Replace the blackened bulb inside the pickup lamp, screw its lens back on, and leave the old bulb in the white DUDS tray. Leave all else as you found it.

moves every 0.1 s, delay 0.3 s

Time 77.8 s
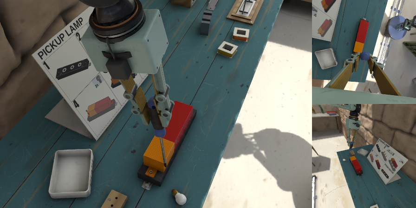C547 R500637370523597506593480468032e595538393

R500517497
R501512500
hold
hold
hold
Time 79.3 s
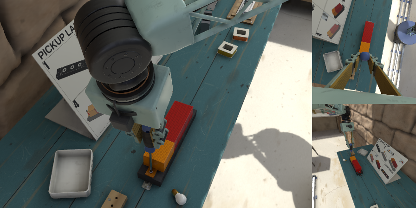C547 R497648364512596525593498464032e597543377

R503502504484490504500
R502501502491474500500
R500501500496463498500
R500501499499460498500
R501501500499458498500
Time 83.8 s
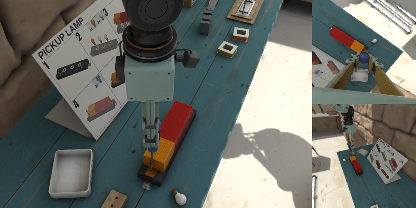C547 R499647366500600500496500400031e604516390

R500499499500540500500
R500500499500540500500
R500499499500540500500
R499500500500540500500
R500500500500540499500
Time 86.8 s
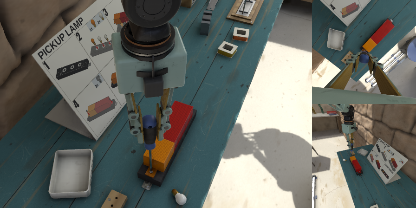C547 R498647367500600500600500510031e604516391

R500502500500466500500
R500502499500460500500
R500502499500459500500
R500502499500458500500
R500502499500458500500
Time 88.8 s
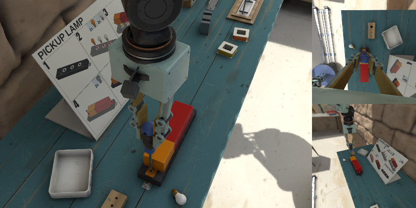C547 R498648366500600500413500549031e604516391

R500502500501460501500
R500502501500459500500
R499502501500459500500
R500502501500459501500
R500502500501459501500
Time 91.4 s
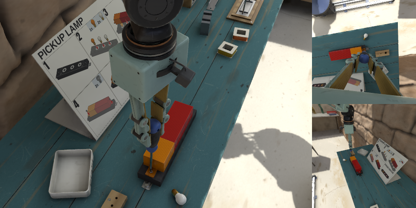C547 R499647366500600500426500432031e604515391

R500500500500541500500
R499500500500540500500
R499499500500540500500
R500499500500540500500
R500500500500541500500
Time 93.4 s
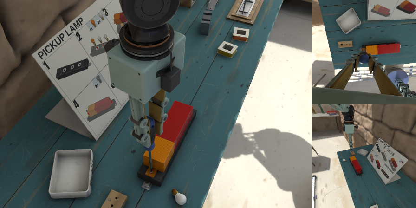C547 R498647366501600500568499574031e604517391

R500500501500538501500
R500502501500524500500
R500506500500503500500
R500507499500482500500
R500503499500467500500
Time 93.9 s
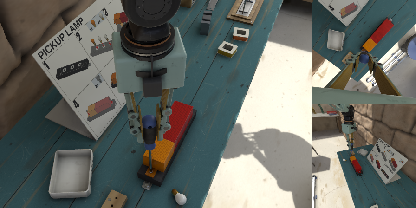C547 R498646367500600500600500502031e604516391

R500502500500460500500
R500502500499459500500
R500502500500459500500
R500502499500458499500
R501502499501458500500
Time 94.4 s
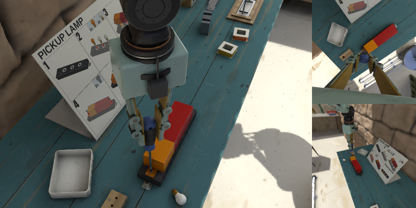C547 R498648366500600500591500540031e604517391

R501502499500458500500
R501502499500458500500
R500502500500458499500
R501502500500458500500
R501502500500458500500
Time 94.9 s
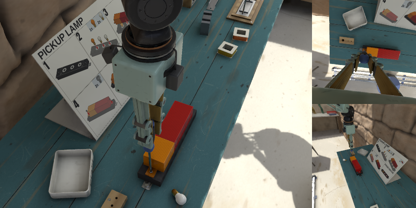C547 R498648366499600500537500593031e604516391

R501502500500458500500
R501502500500459500500
R500502500501459500500
R500502500501459500500
R500502501500459500500
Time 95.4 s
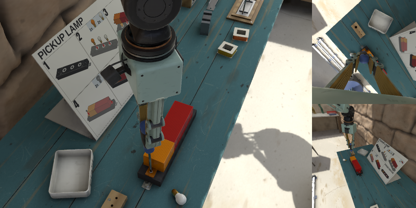C547 R498648366500600499460500592031e604516391

R501502501500460500500
R500502501500460500500
R500502500501460501500
R500502501501460501500
R500502501500460501500
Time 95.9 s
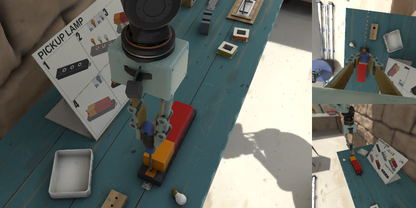C547 R498648366500600499408501539031e604516391

R500502501500460500500
R499502500500459500500
R499502500501458501500
R500502501500458501500
R499502501500459501500
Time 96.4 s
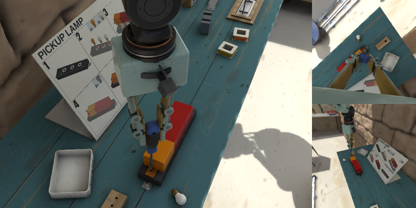C547 R499648366501600499406500465031e604516391

R499502501500459501500
R499502500500459501500
R499502500500459501500
R498502500500467500500
R499502500500484501500
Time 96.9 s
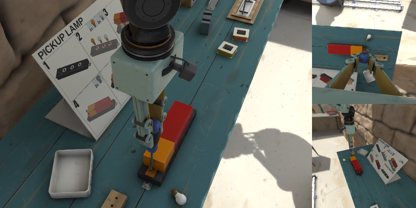C547 R499648367501600500458500409031e604516391

R500502500500496501500
hold
hold
R500499500
R501496500500503501500
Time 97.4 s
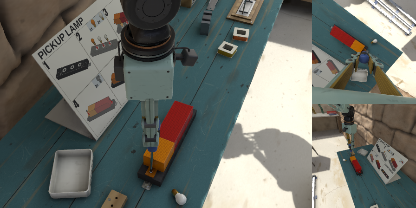C547 R499648367500600500502500400031e604517391

R500496500500517500500
R500497499500532500500
R500500499500540500500
R501500499500541500500
R500499500500540500500
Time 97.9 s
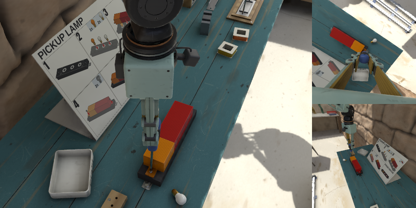C547 R499646367500600500492500400031e604515391

R500500500500540500500
R500500499500540500500
R500500499500540500500
R500500499500540500500
R500499499500540500500
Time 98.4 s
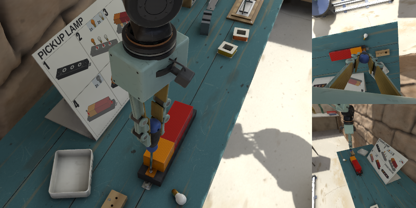C547 R499646366500600500425500433031e604515391

R500499499500541500500
R499500500500541500500
R499500500500540500500
R500500500500540500500
R500499500500541500500
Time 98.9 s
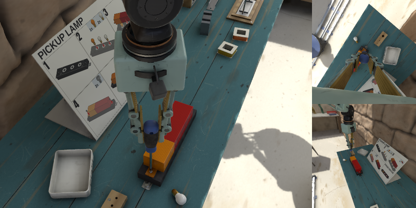C547 R499646366500600500400500504031e604515391

R499500499500541500500
R499500500500540500500
R500500500500540500500
R500499500500540500500
R499499500500541500500
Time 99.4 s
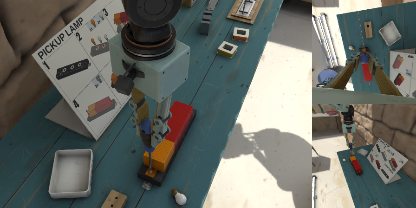C547 R498646366500600500431500572031e604516391

R499500500500541500500
R499500501500540500500
R499500501500540500500
R500500501500541500500
R500499500500541500500
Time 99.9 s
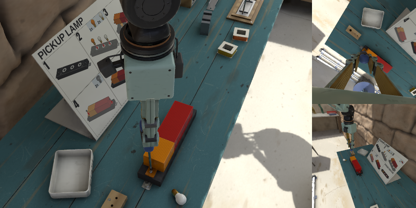C547 R498646366500600500500500600031e604516391

R500499500500540500500
R500499501500540500500
R500500501500540500500
R500499501500541500500
R500500501500541500500
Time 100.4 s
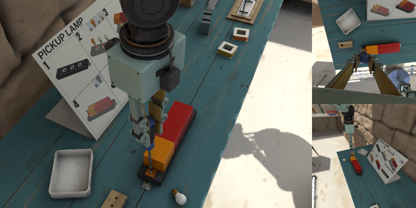C547 R498646366500600500569500572031e604517391

R500500501500539500500
R500502500500523501500
R500506500500503500500
R500506499500483500500
R500503499500468500500
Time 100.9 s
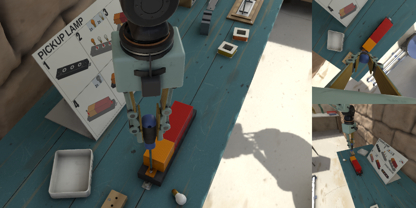C547 R498646367501600500600499505031e604516391

R500502499500461500500
R500502499500459500500
R500502499500458500500
R500502499500458500500
R500502500500459500500
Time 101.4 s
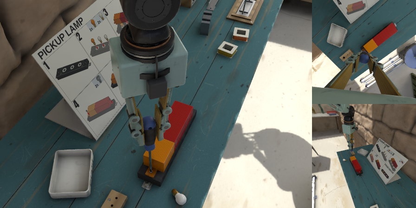C547 R498648366500600500593500537031e604517391

R501502500500459500500
R501502500500459500500
R501502499500459500500
R500502499501460500500
R501502500500459500500
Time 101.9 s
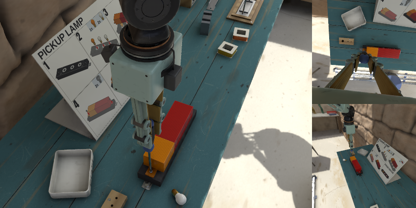C547 R498648366500600500541500591031e604517391

R501502500500458500500
R501502500500458500500
R501502500501459500500
R500502500501460500500
R500502501500460500500
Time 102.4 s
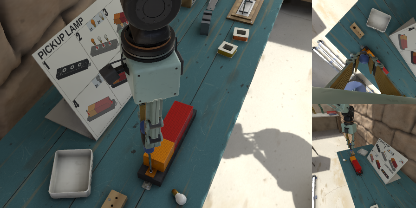C547 R498647366500600500466500594031e604517391

R501502501500459500500
R501502501500459501500
R500502500501460501500
R500502501501460500500
R499502501500459500500
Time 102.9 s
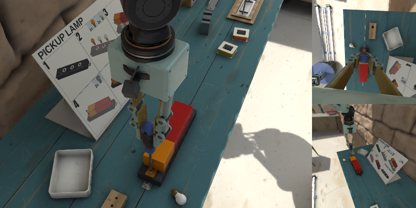C547 R498647366500600499411501545031e604516391

R500502501500459501500
R500502501500460501500
R500502500501460501500
R499502501501460500500
R499502500500460500500
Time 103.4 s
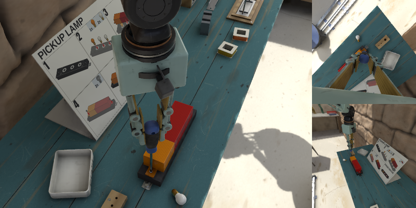C547 R499647366501600499404500471031e604516391

R499502501500460500500
R500502501500459501500
R500502500500459501500
R499502500500460501500
R499502500500473500500
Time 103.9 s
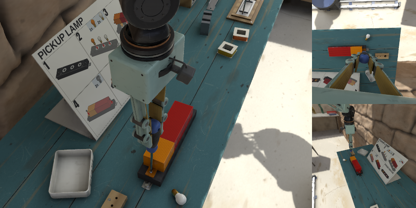C547 R498647367501600500450500414031e603517391

hold
R500502500500498501500
hold
hold
R499499500
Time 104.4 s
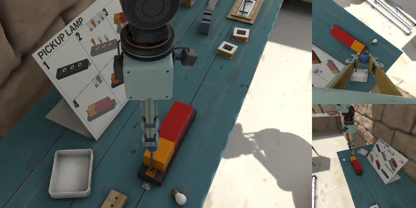C547 R498647367501600500501500400031e604517391

R500496500500503500500
R501496500500517500500
R501498500500532501500
R501500499500540501500
R500499499500541500500
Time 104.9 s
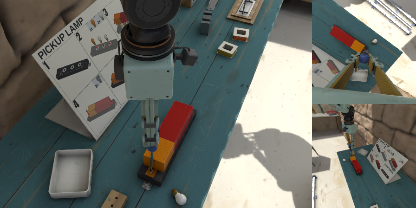C547 R498647367501600500500500400031e604516391

R500499499500541499500
R500500500500540499500
R500500500500540500500
R500500499500540500500
R500500499500540500500
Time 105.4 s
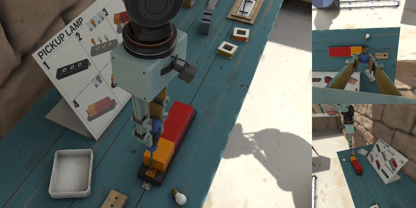C547 R499646366500600500436500423031e604515391

R500500499500540500500
R500500499500540500500
R500499499500541500500
R500500500500541500500
R500500500500541500500
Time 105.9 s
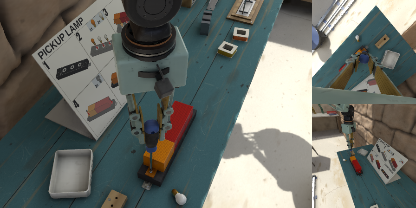C547 R499646366500600500401500488031e604516391

R499500500500540500500
R499499499500540500500
R499499499500541500500
R500500500500541500500
R500500500500540500500
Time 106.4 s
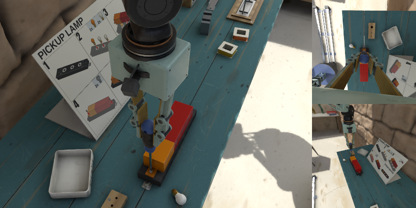C547 R498646366500600500420500560031e604516391

R499500500500540500500
R499499500500540500500
R499500501500541500500
R500500501500541500500
R499500500500541500500
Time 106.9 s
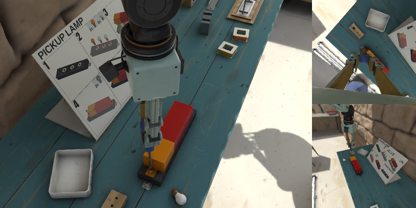C547 R498646366500600500484500599031e604516391

R499500500500540500500
R500499501500540500500
R500499501500541500500
R500499501500541500500
R500500501500540500500
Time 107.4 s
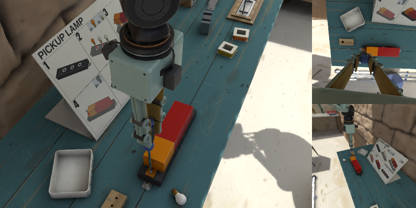C547 R498646366500600500557500582031e604517391

R500500501500540500500
R500500500500539500500
R500503500500524500500
R500506500500503500500
R500505500500482500500
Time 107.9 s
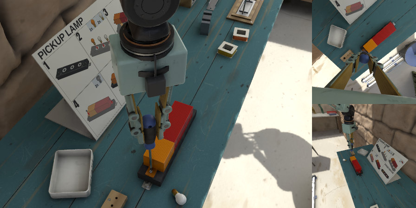C547 R498646366500600500598500519031e604516391

R500502500500468500500
R500502499500461500500
R500502499500459500500
R500502499500458500500
R500502499500458500500
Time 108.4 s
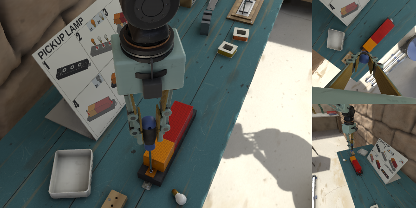C547 R498647366500600500597500523031e603517391

R500502499500458500500
R501502499500459500500
R501502500500459500500
R501502500500459500500
R501502500500459500500
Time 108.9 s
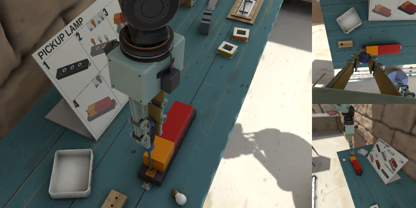C547 R498647366500600500554500584031e603517391

R501502500500460500500
R501502500500460500500
R500502500500459500500
R501502500500459500500
R501502500500459500500
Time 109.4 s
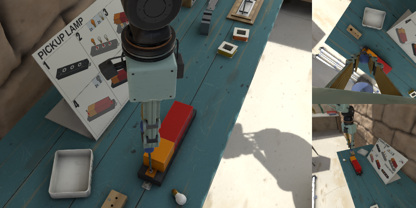C547 R498647366500600500482500598031e604516391

R501502500500459500500
R501502500500459500500
R501502500500458500500
R501502501500458500500
R500502501500459500500
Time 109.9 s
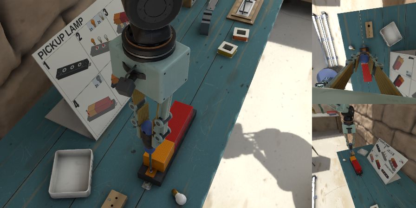C547 R499647366500600500419500559031e604516391

R500502501500460500500
R500502501500460500500
R500502500500460501500
R500502500500459500500
R500502500500459500500
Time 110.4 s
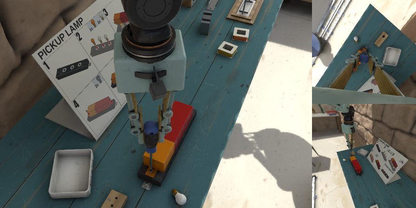C547 R499647366500600500401500486031e604516391

R499502501500459500500
R500502501500459500500
R500502501500460501500
R500502500500460501500
R499502500500461500500
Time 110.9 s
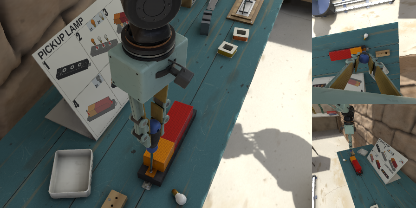C547 R499647367501600500438500422031e604516391

R498502500500473500500
hold
R500502500500498501500
hold
hold
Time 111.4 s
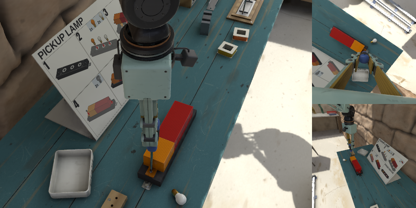C547 R498647367501600500500500400031e603517391

R500500500
R500497500500501501500
R501496500500514500500
R501496500500530500500
R500499500500539500500
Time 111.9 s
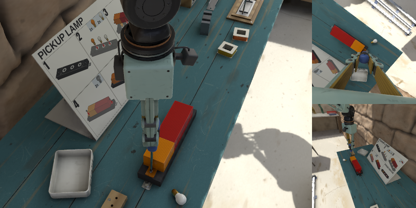C547 R498647367500600500502500400031e604516391

R500500499500541500500
R500500499500540500500
R501500499500540500500
R501500500500540500500
R500500500500541500500
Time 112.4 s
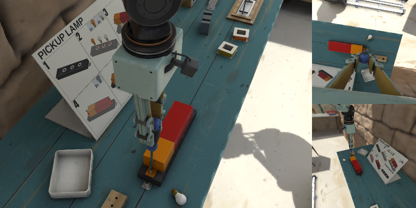C547 R499646367500600500451500413031e604515391

R500499499500541500500
R500499499500540500500
R500499499500540500500
R500500500500540500500
R500500499500541499500
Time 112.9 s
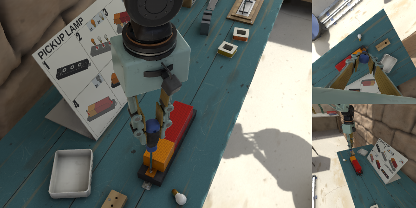C547 R499646366500600500404500471031e604515391

R499500499500541500500
R499500500500540500500
R500500500500540500500
R500500500500541500500
R499500500500541500500
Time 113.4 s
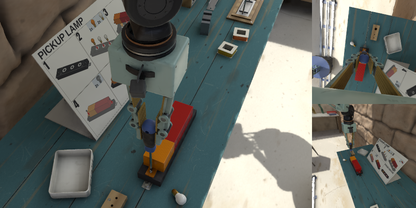C547 R498646366500600500411500545031e604515391

R499500500500540500500
R499499500500540500500
R500499500500540500500
R500500500500541500500
R499500500500541500500
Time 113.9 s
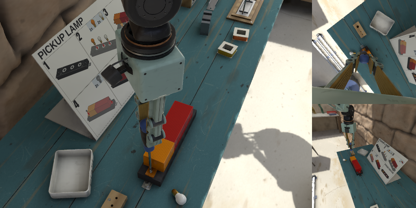C547 R498646366500600500467500594031e604516391

R499500500500540500500
R500499501500540500500
R500499501500540500500
R500499500500541500500
R499500500500541500500
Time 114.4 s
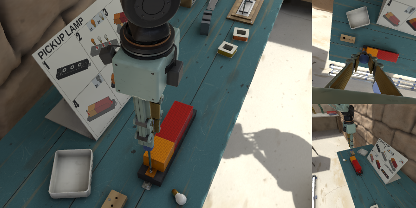C547 R498646366500600500542500591031e604516391

R500500501500541500500
R500500501500540500500
R500499501500540500500
R500502500500527500500
R500506500500507500500
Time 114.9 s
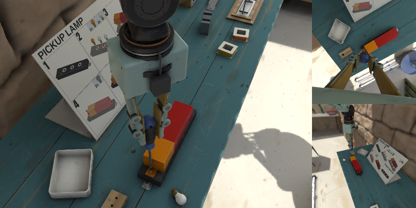C547 R498646366500600500593500536031e604516391

R500506500500486500500
R500503499500470500500
R500502499500461500500
R500502499500459500500
R500502500500458500500
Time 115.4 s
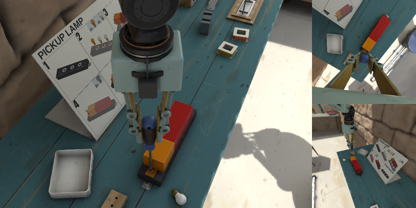C547 R498647366501600500600499507031e603517391

R501502500500458500500
R500502499500458500500
R500502499500459500500
R500502499500459500500
R501502500500458500500
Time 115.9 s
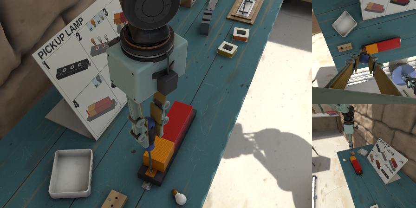C547 R498647366500600500568500573031e604517391

R501502500500458500500
R501502500500458500500
R501502500500458500500
R501502500500458500500
R501502500500458500500
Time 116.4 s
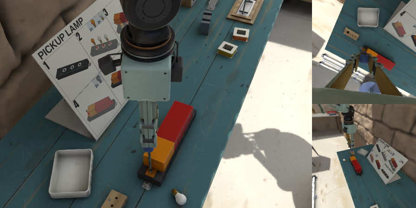C547 R498647366500600500498500600031e604517391

R501502500500458500500
R501502500500459500500
R501502500500459500500
R501502501500458500500
R501502501500458500500
